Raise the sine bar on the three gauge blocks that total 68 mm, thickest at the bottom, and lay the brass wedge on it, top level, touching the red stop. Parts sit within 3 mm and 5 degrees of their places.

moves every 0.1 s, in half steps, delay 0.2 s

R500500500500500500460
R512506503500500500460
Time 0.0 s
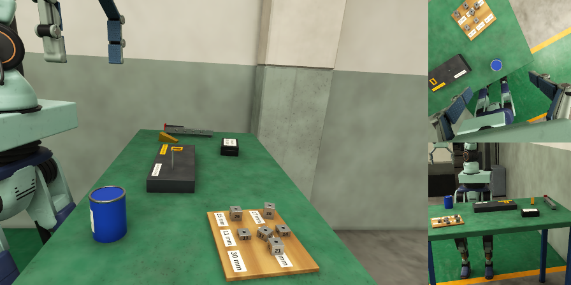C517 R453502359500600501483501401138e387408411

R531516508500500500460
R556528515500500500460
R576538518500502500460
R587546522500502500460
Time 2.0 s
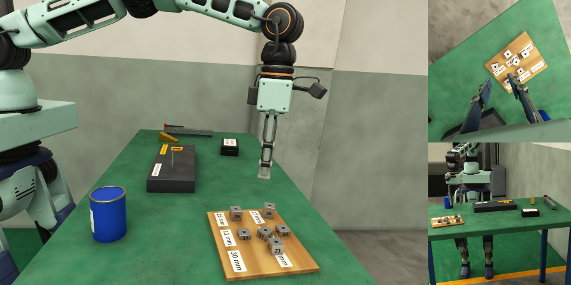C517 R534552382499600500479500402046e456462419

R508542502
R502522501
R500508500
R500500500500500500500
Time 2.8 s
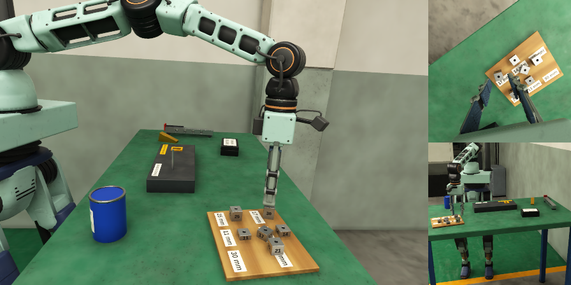C517 R537566383500600500479500402046e460473417

R508534502502500501500
R504540501
R502532499
R500520500500500500469
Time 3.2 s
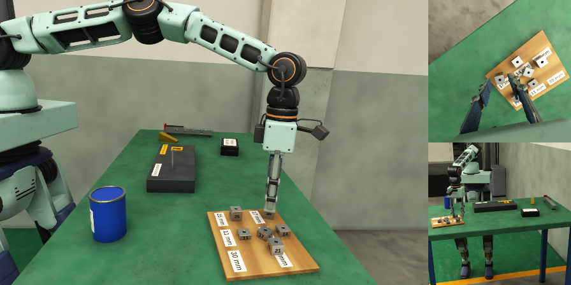C517 R538571383500600501479501402046e461476416

R500510500
R500506500
hold
hold
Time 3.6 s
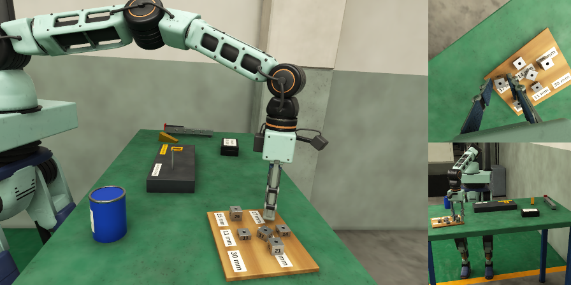C517 R538575383500600501479501402035e461479415

hold
hold
R500478500
R497452503
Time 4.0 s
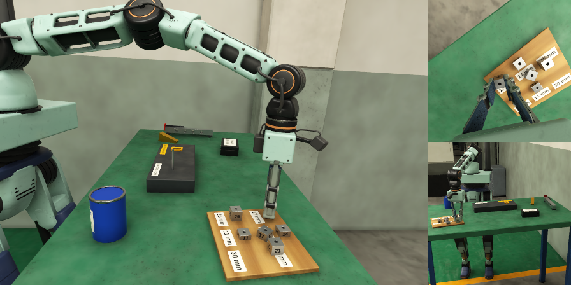C517 R538576383500600501479501402024e461480415

R479430515500498500500
R459426528500494500500
R438434545498490499500e458408570
R420452557499488502500e448412577
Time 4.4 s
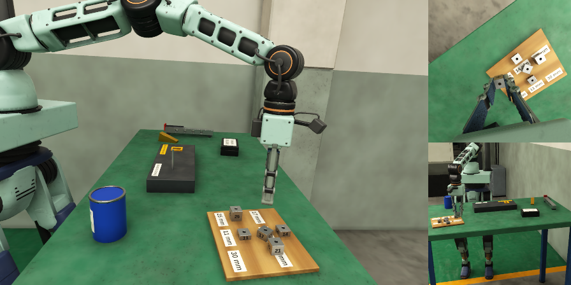C517 R535565385500600501480501402024e459472418

R412464563499488502500
R410470563499488504500
R409472562499488504500
R410472565499486502500
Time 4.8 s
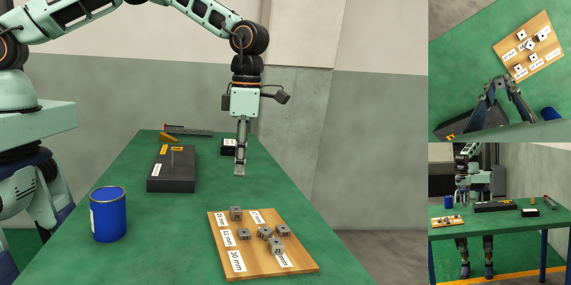C517 R518555397501600501489501401024e448452433

R412472563499486502500e425438540
R410472563499488502500e422442535
R412474563499488502500e420446526
R413478561499488502500
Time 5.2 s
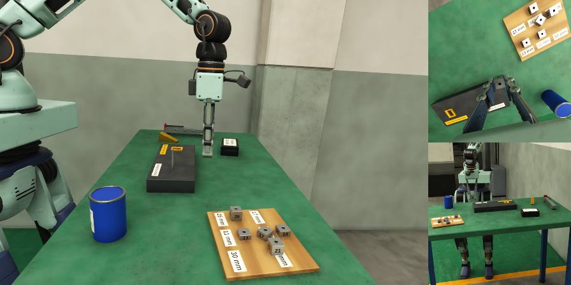C517 R498549411501600500499500400024e432436442

R420486559499490502500
R431496550499494502500
R456512532501496502500
R484522512501498502500
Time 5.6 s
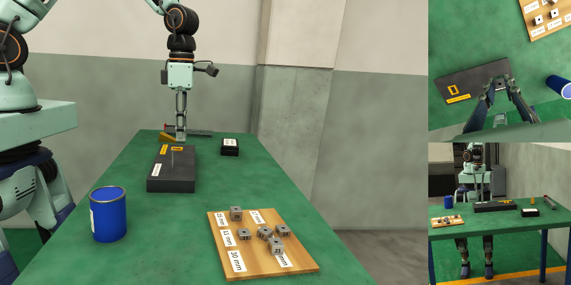C517 R480546423501600500507500400024e414424445

R497518503
R500508500
hold
hold
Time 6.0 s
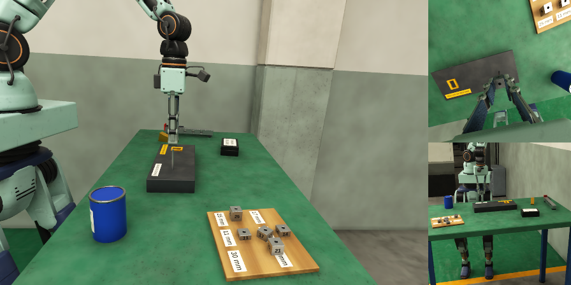C517 R476549426500600500508500400024e411423446

hold
hold
R500502500
R499506502
R499510502
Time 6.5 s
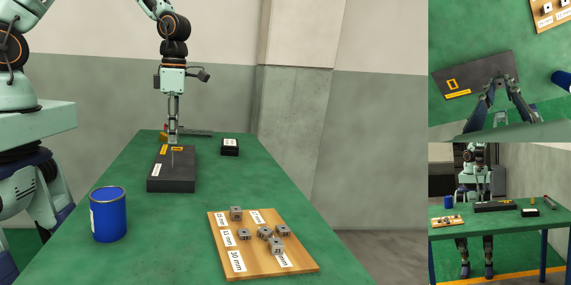C517 R476549426500600500508500400024e411423446

R499510502500498500500
R500510500
R500510500
R500510500
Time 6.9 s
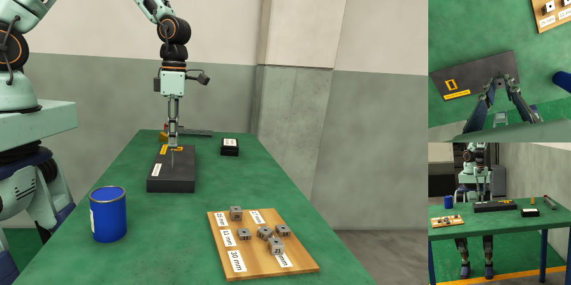C517 R476551426500600500509500400024e412424446

R500510500
R500508500
hold
hold
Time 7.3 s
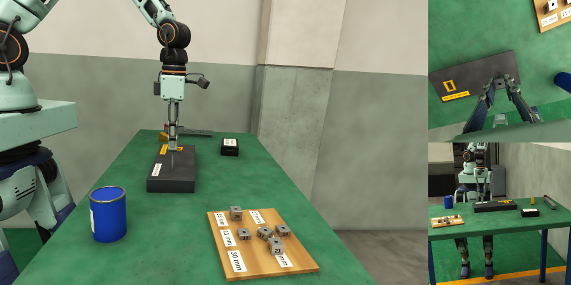C517 R476554426500600500509500400024e414425447

R498500499
hold
R500508500e506508508
R500522500e516514510
R500538500e525520509
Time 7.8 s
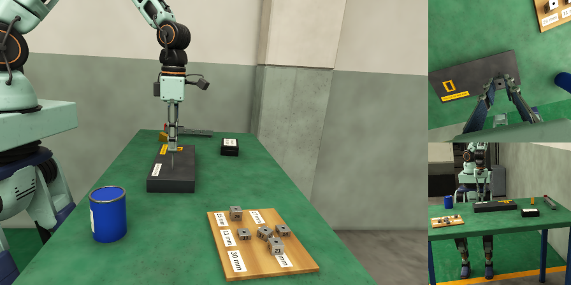C517 R476554426500600500509500400024e414425447

R500548500e529524506
R498546499e530524504
R498536499
R498528499
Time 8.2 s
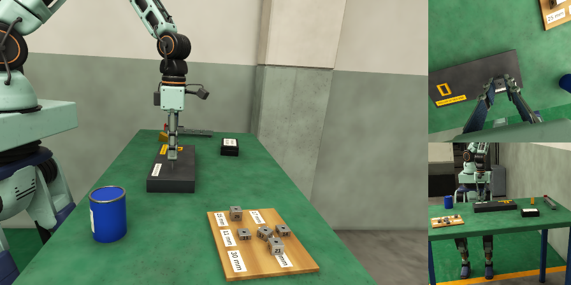C517 R476562427500600500509500400024e419429449

R500518500
R500510500
hold
hold
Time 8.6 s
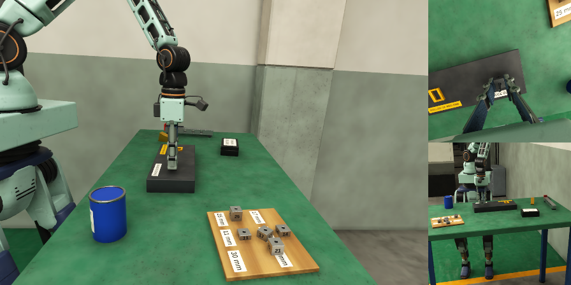C517 R476568427500600500509500400024e423432449

R498500499500500500512
hold
hold
R502494501500500500511
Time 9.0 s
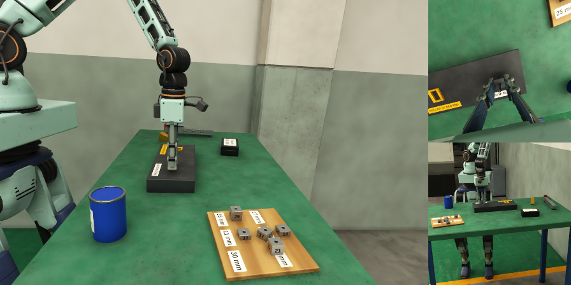C517 R476569427500600500509500400025e423432449

R502478501
R500456500
R500432500
R503418497
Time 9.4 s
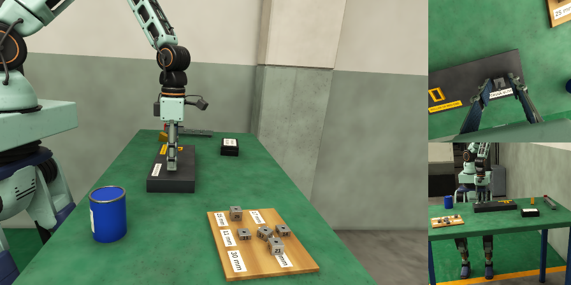C517 R476567427500600500509500400046e421431449

R519426476499506502500e476480489
R540444453499516502500e507500489
R555474434500530500500e540520490
R563496420500544500500e563536490
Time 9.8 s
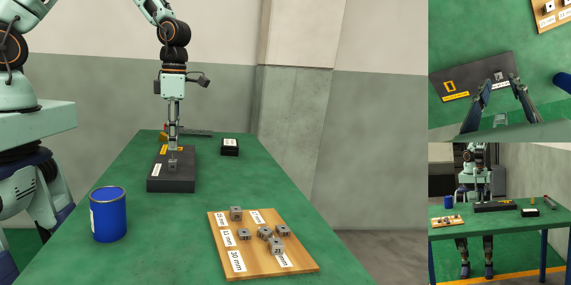C517 R477551424500600500507500400046e413425446

R564512418500552500500e573548489
R564516418500554500500e573552483
R564518418499552498500e570554478
R563518420499552498500e567556473
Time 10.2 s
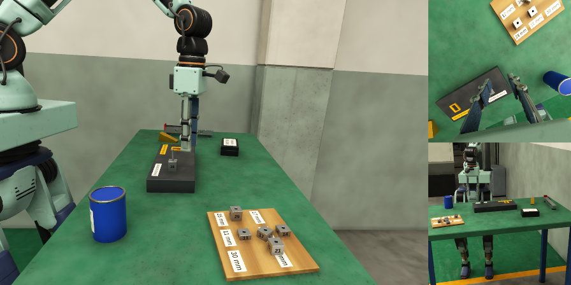C517 R490548409499600500477500403046e425432444

R564518418499554498500e567560466
R563518420501554498500e561562459
R563518422499552498500
R563518420499552498500
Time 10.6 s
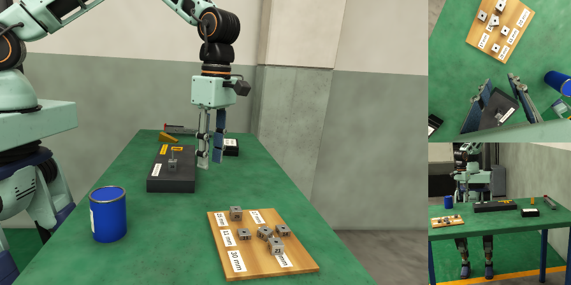C517 R505552391499600500440500420046e441445438

R564518418499554498500
R566520416499554498500
R565522420499550496500
R563526422499546496500
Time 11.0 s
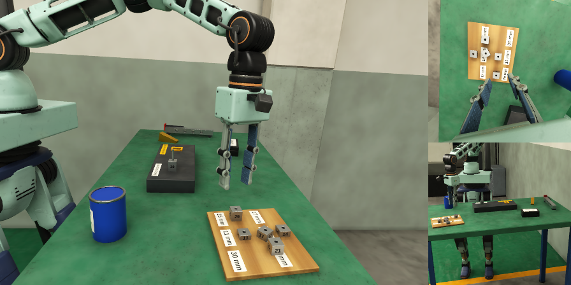C517 R519556374499600500414499450046e454460426

R554530432501534498500
R543532447501520498500
R527530470
R511526489
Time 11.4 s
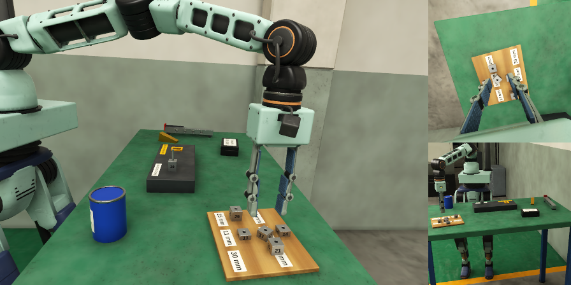C517 R532562358498600500402498481046e461477405

R504516499
hold
hold
hold
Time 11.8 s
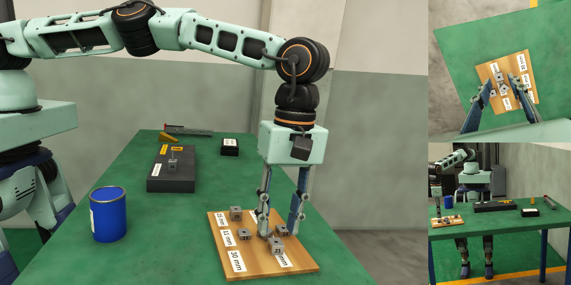C517 R535567354499600500401499484046e461484398

R502514501501500498500
R504528501501498496500
R501536502
R501532502
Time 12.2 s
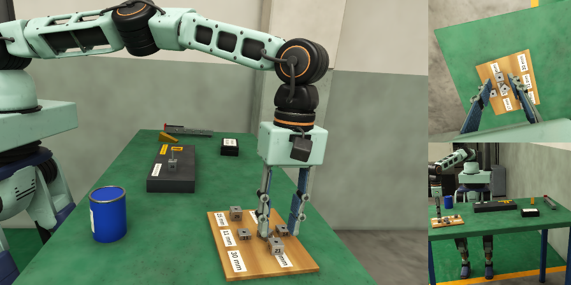C517 R536568354500600500401500484046e461484399

R500524500
R501514498500500500470
R500508500
hold
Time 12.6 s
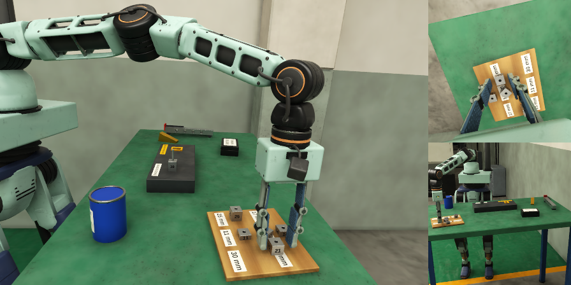C517 R536575354501600500401501483046e462487399

hold
R500500500
hold
hold
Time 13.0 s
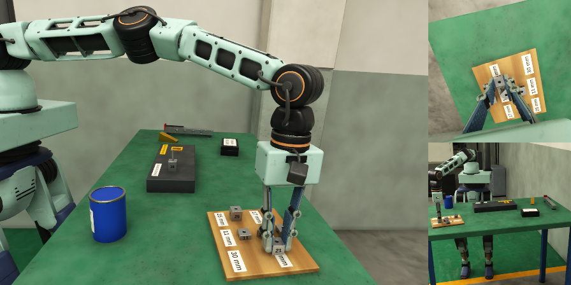C517 R536576354501600501401501483024e462488398

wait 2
R500478500
R497456503e501478513
R485438517500496500500
R472432536500488500500
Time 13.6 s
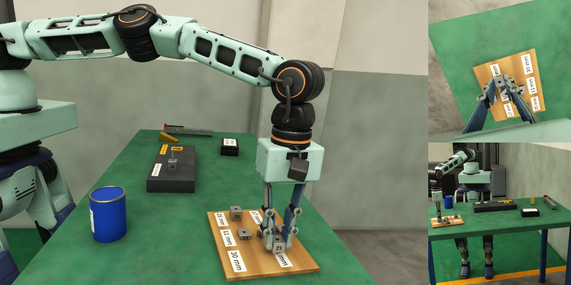C517 R536573354501600501401501483024e462487399

R455438558499472502500
R443454572497458503500
R434468582499450504500
R432474583499448504500e460428585
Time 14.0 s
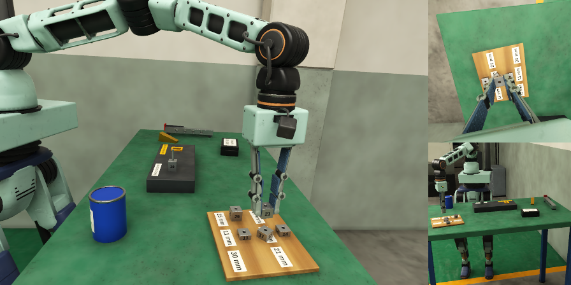C517 R529560363502600501405502469024e460472411

R432478583499446504500e456434577
R434480584499446504500e451434566
R434480582501444502500e444434555
R434480582501446502500
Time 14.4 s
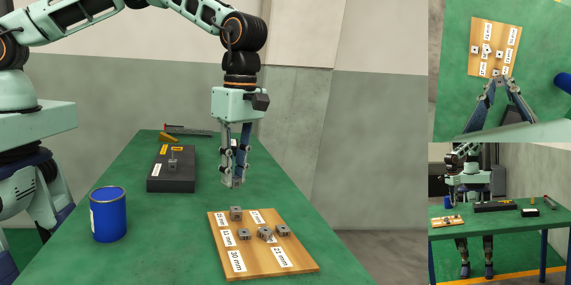C517 R514555380501600500424501435024e451455430

R434480582499446504500
R436480582499446502500
R436480582499446502500
R434480584499446502500
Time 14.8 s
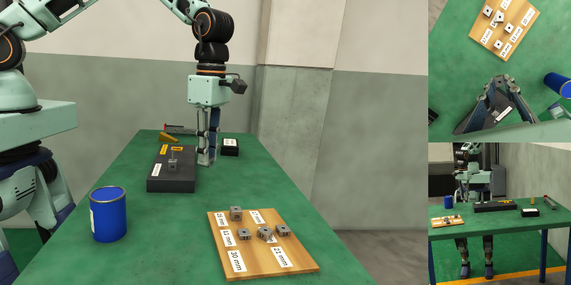C517 R499551398501600500456500410024e437441440

R436482584499448502500e426452519
R437486580499452502500e429460516
R443494572501466502500e441470511
R453504560501482502500
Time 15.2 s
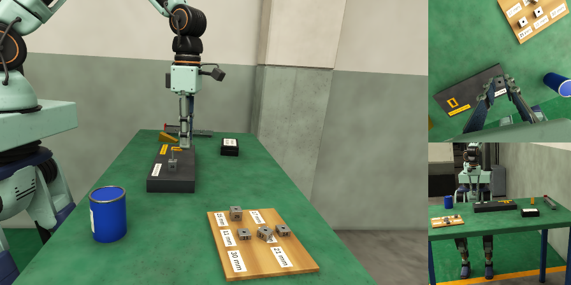C517 R485547416501600500495500400024e420428445

R472516536501492502500
R488522515
R498516501
R500506500
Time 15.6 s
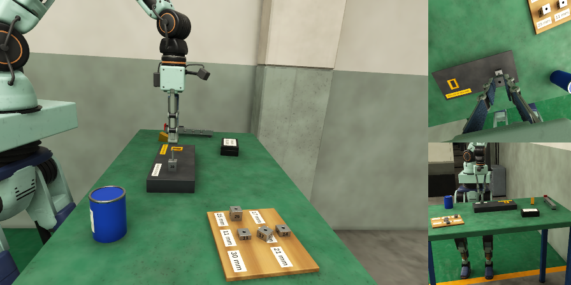C517 R476549426500600500508500400024e410424447

hold
hold
hold
R500500500
R500504500
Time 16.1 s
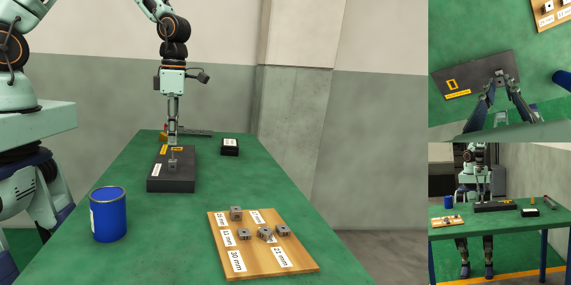C517 R476550426500600500507500400024e411424448

R499510502
R499512502
R500510500
R500510500
R500510500
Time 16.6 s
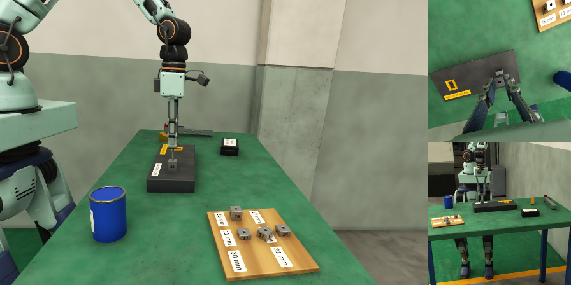C517 R476552427500600500508500400024e412425448

R500512500
R500512500
R500510500
R498510499
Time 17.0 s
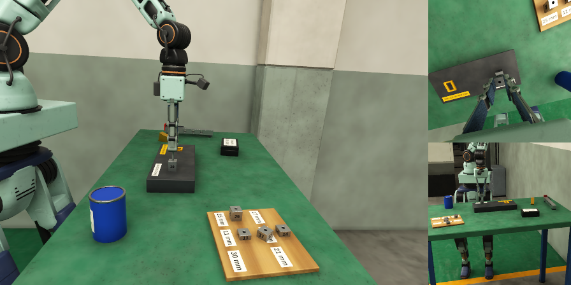C517 R476554427500600500507500400024e414426448

R498510499
R500510500
R499510502
R499512502
